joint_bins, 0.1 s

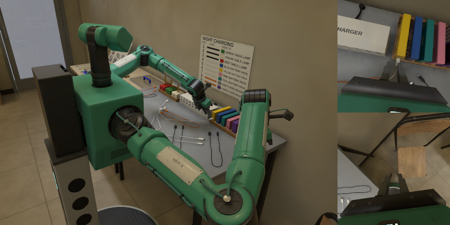R joints 122 90 -101 125 -91 102 -112, 426 -486 216, 21 -14 -97, -57 -82 0, 25. L joints 103 22 -113 99 68 -65 85, 673 56 77, 50 0 -87, 1 -100 0, 19. Torso joints 536. Base. Camera -223 -883 723, 49 74 -45, 83 -55 1

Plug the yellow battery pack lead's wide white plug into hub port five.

128 128 128 128 128 128 128 58 131 137 125 135 127 127 131 50 129 128 128 128
